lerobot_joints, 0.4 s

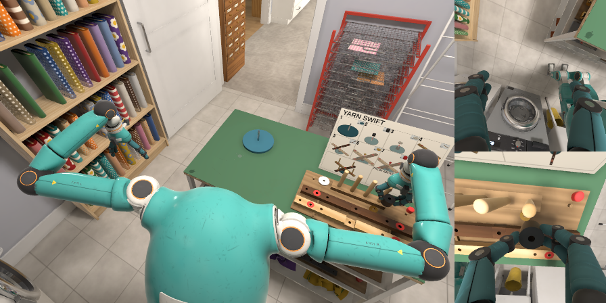R joints -26 87 61 94 -87 100 -84, 324 -616 119, 1 -1 -100, -17 -98 1, 29, tips 0 -23 144, 12 22 146, -12 23 146. L joints 122 129 -74 127 -64 102 -61, 301 428 210, 0 0 -100, 0 -100 0, 126, tips 0 75 145, 12 -74 147, -12 -74 147. Torso joints 384. Base. Camera -248 -149 955, 64 17 -75, 21 -98 -5
{"right_j1.pos": -25.5, "right_j2.pos": 86.9, "right_j3.pos": 61.4, "right_j4.pos": 93.8, "right_j5.pos": -86.9, "right_j6.pos": 100.5, "right_j7.pos": -84.0, "right_grip.pos": 23, "right_thumb_x.pos": 0.0, "right_thumb_y.pos": -22.9, "right_thumb_z.pos": 144.5, "right_index_x.pos": 11.5, "right_index_y.pos": 22.3, "right_index_z.pos": 145.8, "right_middle_x.pos": -11.5, "right_middle_y.pos": 23.5, "right_middle_z.pos": 146.1, "left_j1.pos": 121.7, "left_j2.pos": 129.0, "left_j3.pos": -74.2, "left_j4.pos": 127.4, "left_j5.pos": -64.0, "left_j6.pos": 101.6, "left_j7.pos": -61.4, "left_grip.pos": 100, "left_thumb_x.pos": 0.0, "left_thumb_y.pos": 75.1, "left_thumb_z.pos": 145.4, "left_index_x.pos": 11.5, "left_index_y.pos": -74.1, "left_index_z.pos": 146.5, "left_middle_x.pos": -11.5, "left_middle_y.pos": -74.1, "left_middle_z.pos": 146.5, "t1.pos": 383.9, "forward.pos": 0.0, "left.pos": 0.0, "turn_left.pos": 0.0}

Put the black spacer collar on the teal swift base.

{"right_j1.pos": -25.4, "right_j2.pos": 88.5, "right_j3.pos": 66.8, "right_j4.pos": 109.5, "right_j5.pos": -80.9, "right_j6.pos": 104.1, "right_j7.pos": -65.8, "right_grip.pos": 11, "right_thumb_x.pos": 0.0, "right_thumb_y.pos": 2.2, "right_thumb_z.pos": 133.1, "right_index_x.pos": 11.5, "right_index_y.pos": 2.7, "right_index_z.pos": 138.5, "right_middle_x.pos": -11.5, "right_middle_y.pos": 2.3, "right_middle_z.pos": 138.6, "left_j1.pos": 121.7, "left_j2.pos": 129.0, "left_j3.pos": -74.1, "left_j4.pos": 127.3, "left_j5.pos": -63.9, "left_j6.pos": 101.7, "left_j7.pos": -61.4, "left_grip.pos": 100, "left_thumb_x.pos": 0.0, "left_thumb_y.pos": 75.2, "left_thumb_z.pos": 145.4, "left_index_x.pos": 11.5, "left_index_y.pos": -74.1, "left_index_z.pos": 146.5, "left_middle_x.pos": -11.5, "left_middle_y.pos": -74.1, "left_middle_z.pos": 146.5, "t1.pos": 383.7, "forward.pos": 0.0, "left.pos": 0.0, "turn_left.pos": 0.0}
